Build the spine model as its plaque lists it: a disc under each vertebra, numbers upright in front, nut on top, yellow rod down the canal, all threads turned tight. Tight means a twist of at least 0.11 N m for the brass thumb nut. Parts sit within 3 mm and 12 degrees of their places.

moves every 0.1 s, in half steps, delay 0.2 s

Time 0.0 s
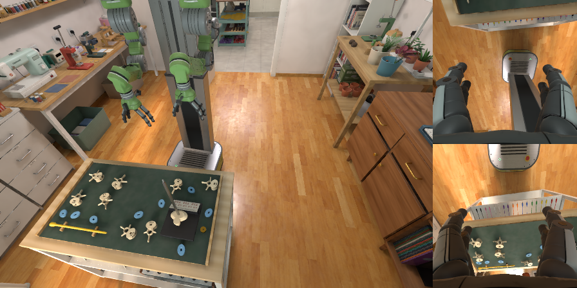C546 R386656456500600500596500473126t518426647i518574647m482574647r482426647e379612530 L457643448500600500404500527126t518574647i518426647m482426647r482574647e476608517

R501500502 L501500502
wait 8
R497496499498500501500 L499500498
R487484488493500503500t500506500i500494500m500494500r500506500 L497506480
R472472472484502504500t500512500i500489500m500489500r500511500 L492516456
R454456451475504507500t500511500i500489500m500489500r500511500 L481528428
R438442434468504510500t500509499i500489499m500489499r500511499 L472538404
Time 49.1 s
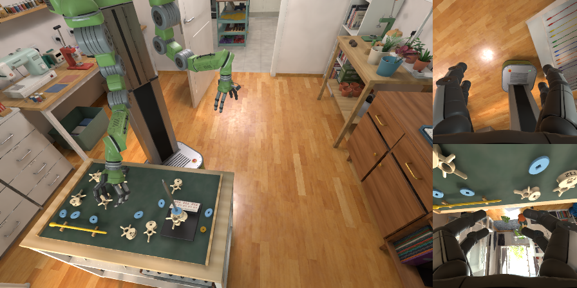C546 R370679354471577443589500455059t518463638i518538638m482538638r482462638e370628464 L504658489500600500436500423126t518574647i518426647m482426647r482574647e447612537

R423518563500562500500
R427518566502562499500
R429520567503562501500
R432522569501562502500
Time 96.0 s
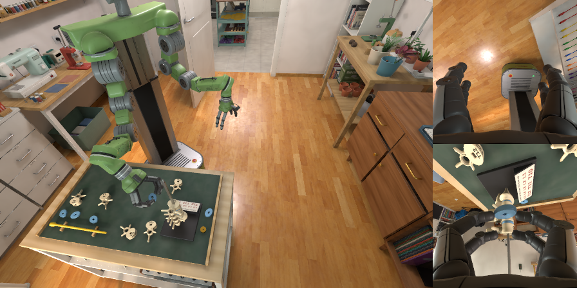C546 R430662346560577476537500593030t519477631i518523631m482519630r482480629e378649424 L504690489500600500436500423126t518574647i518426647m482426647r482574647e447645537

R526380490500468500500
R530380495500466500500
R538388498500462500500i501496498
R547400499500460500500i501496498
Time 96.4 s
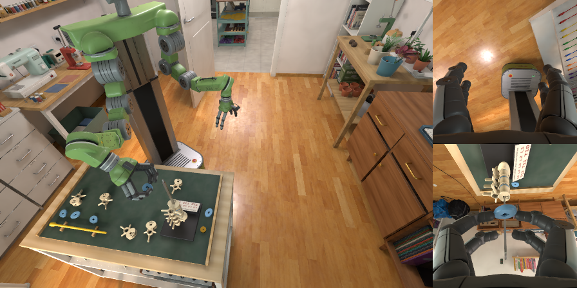C546 R436632343564577494510500599030t519477630i518523631m482519630r482480629e382627410 L504690489500600500436500423126t518574647i518426647m482426647r482574647e447645537

R554432496500460500500i501496499
R558464495499464498500i502496499
R550486496499472498500i502496499
R535500497499482498500i502496499
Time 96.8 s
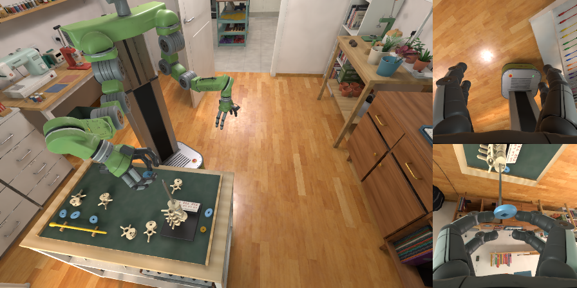C546 R448617342563577514480499598030t519477631i518523631m482519630r482480629e389603400 L504690489500600500436500423126t518574647i518426647m482426647r482574647e447645537

R516504498497492499500i502496499
R505500502i502496499
Ri502496498
Ri502496498
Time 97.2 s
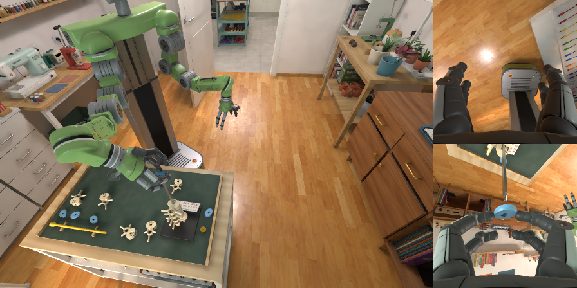C546 R453618341562576519471500596030t519477631i518523631m482519630r482480629e392598398 L504690488500600500436500423126t518574647i518426647m482426647r482574647e446645537

R499498503500500500500i502496498
Ri502496499
Ri502496499
Ri502496499
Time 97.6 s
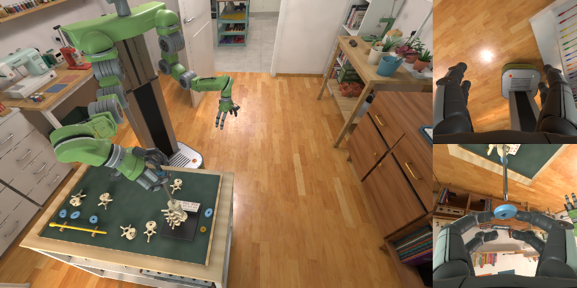C546 R453618341562576519471500596030t519477631i518523630m482519630r482480629e392598397 L504690489500600500436500423126t518574647i518426647m482426647r482574647e447645537

Ri502496499
Ri502496499
Ri502496499
Ri502496498
R500498506i502496498
Ri502496498
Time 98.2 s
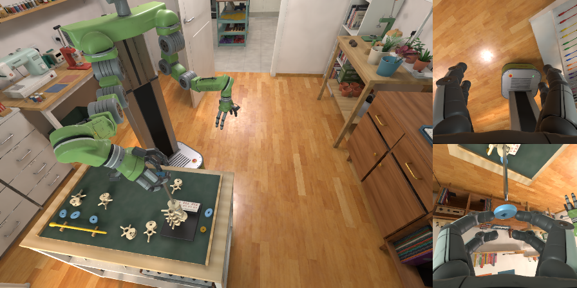C546 R452618341562576519471500596030t519477631i518523631m482519630r482480629e392598397 L504690489500600500436500423126t518574647i518426647m482426647r482574647e447645537

Ri502496499
Ri502496499
Ri502496499
Ri502496499
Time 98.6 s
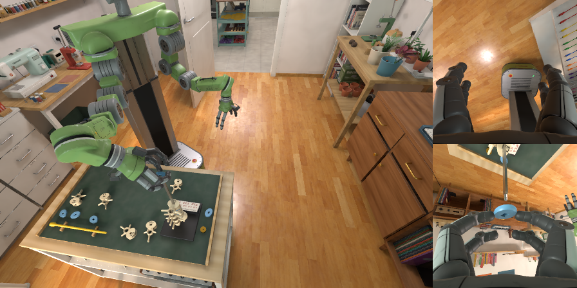C546 R453618341562576519471500596030t519477631i518523630m482519630r482480629e392599398 L504690489500600500436500423126t518574647i518426647m482426647r482574647e447645537

R498502507499496498500i502496499
R499510509500492496500i502496499
R499520509502490493500i502496499
R498526507i502496499
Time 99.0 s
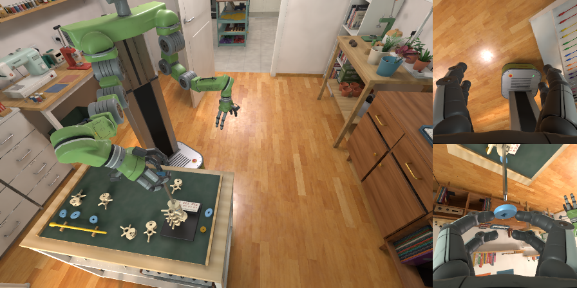C546 R453619342563575522467500595030t519477631i518523631m482519630r482480629e391599397 L504690489500600500436500423126t518574647i518426647m482426647r482574647e447645537

R498530505499496498500i502496498
R498530505i502496498
R500534504500500500500i502496498
R500542504i502496499
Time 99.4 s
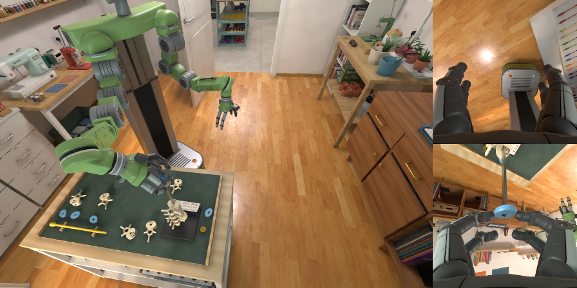C546 R452626342563574523465501594030t519477631i518523630m482519630r482480629e391604398 L504690488500600500436500423126t518574647i518426647m482426647r482574647e447645537

R500554504i502496499
R500566504i502496499
R500572504i502496499
R500574504i502497499
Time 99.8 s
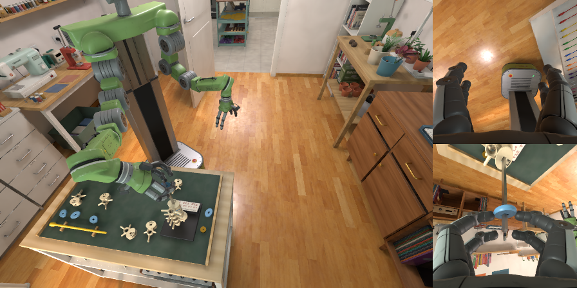C546 R452638342563574523465500594030t519477631i518523630m482519630r482480629e391612399 L504690489500600500436500423126t518574647i518426647m482426647r482574647e447645537

R500574504i502497499
R498574505i502496499
R500566504i502497499
R500554504i502497499
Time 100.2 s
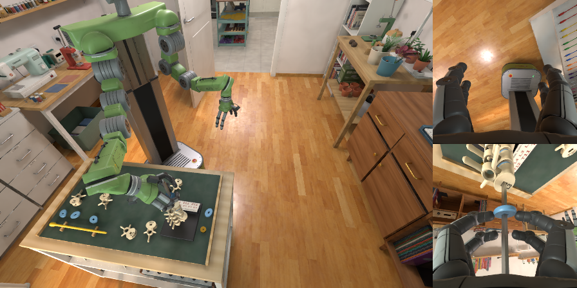C546 R452655342563574524465500594030t519477631i518523630m482519630r482480629e390622400 L504690489500600500436500423126t518574647i518426647m482426647r482574647e447645537

R500532504i502497499
R500512504i502497499
R500500504i502497499
Ri502497499
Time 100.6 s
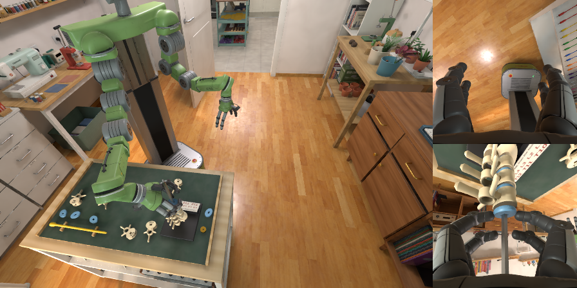C546 R452663342563574524465500594030t519477631i518523630m482519630r482480629e390625401 L504690488500600500436500423126t518574647i518426647m482426647r482574647e447645537

Ri502497499
R500498504t500502500i501498500
R500500504t500501500i500500501
Rt500499500i500501500m500501500r500499500
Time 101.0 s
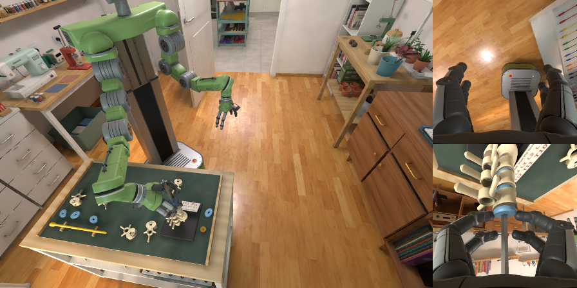C546 R452663342563574523465500594030t519477631i518523630m482519630r482480629e390625401 L504690489500600500436500423126t518574647i518426647m482426647r482574647e447645537

Rt500498500i500502500m500502500r500498500
Rt500497499i500503499m500503500r500497500
R500498504t500497500i500503500m500504500r500496500
Rt500496500i500504500m500507501r500494501
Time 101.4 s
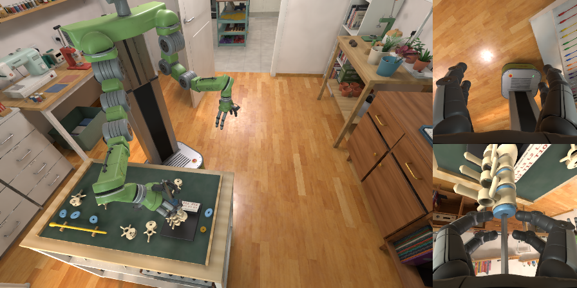C546 R452663342563574523465500594034t519475631i518525630m482521630r482479629e390626401 L504690489500600500436500423126t518574647i518426647m482426647r482574647e447645537

Rt500498500i500502500
R489496500t500498500i500502500m500505501r500495501
R470494494t500495503i500507504m500509504r500491504
R453492488t500493505i500509506m500509506r500490506
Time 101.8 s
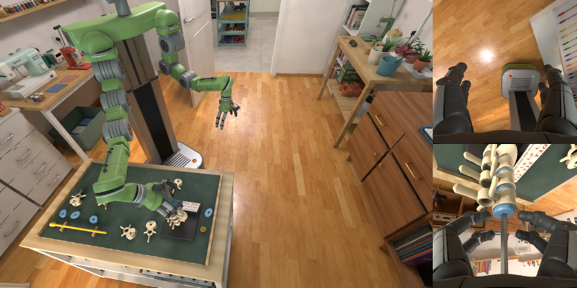C546 R452663342563574523465500594040t519471631i518528630m482527630r482473630e389626401 L504690489500600500436500423126t518574647i518426647m482426647r482574647e447645537

R442494483
R435500482500506500500m500504503
R429514482500520500500i500501501r500499501
R424528480500534500500
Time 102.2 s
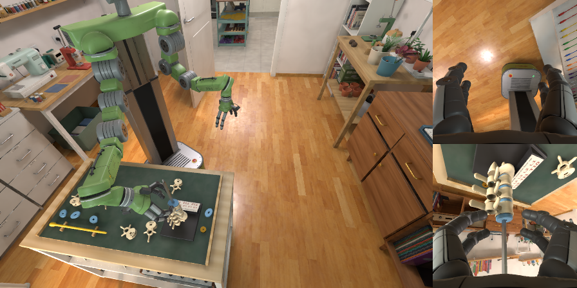C546 R440663338564574522467500594055t519464635i518536636m482536636r482464636e383625399 L504690489500600500436500423126t518574647i518426647m482426647r482574647e447645537

R418536476500548500500
R417536472501556502500t500499501
R423532472501560502500
R430530473498562501500
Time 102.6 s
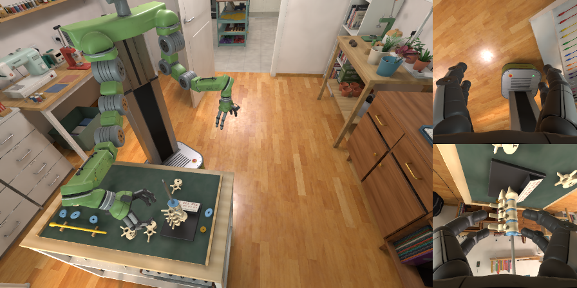C546 R422671331567574500500500600056t519464636i518537636m482537637r482463636e373639407 L504690489500600500436500423126t518574647i518426647m482426647r482574647e447645537

R433528476498564501500
R436524477501564502500
R438522479501564502500
R439520480498564501500
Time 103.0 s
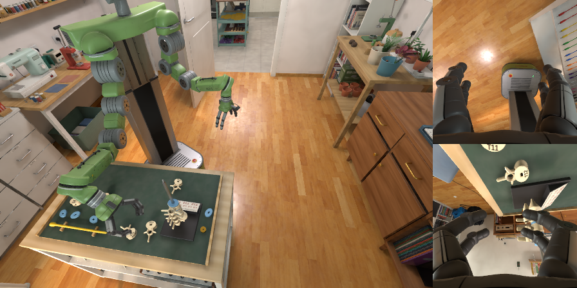C546 R407677324559575469546500589057t519464637i518536636m482537637r482463636e368651418 L504690489500600500436500423126t518574647i518426647m482426647r482574647e447645537

R440520484498564501500
R442518488501566502500
R444516489501566502500
R445514491500564500500
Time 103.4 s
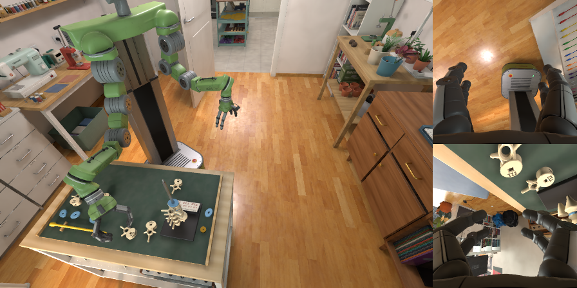C546 R393682319537575445583500556057t519464637i518536636m482537637r482463636e368659427 L504690489500600500436500423126t518574647i518426647m482426647r482574647e447645537

R445514495500564500500
R446514499501566502500
R447512501501566502500
R446512505501566502500
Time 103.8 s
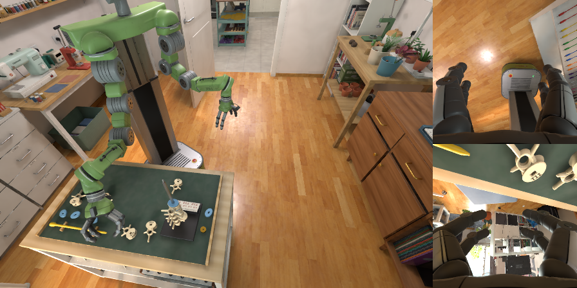C546 R378685317503575434600500504057t519464637i518536636m482537637r482463636e370661432 L504690489500600500436500423126t518574647i518426647m482426647r482574647e447645537

R445510508501566502500
R449508511501564502500
R448510515501564502500
R449508517501566502500
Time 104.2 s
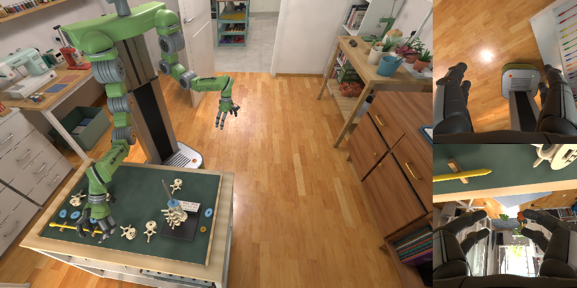C546 R366688319475576440592500462057t519464637i518536636m482537637r482463636e372661430 L504690489500600500436500423126t518574647i518426647m482426647r482574647e447645537

R448508520501566502500
R447506524500566500500
R449506528500566500500
R450506532500566500500
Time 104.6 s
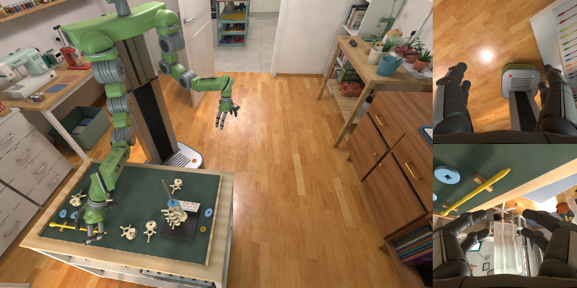C546 R354690323449576459563500422057t519464637i518536636m482537637r482463636e374656424 L504690489500600500436500423126t518574647i518426647m482426647r482574647e447645537

R450506536500566500500
R448506539500564500500
R449504541500564500500
R451504544499564498500
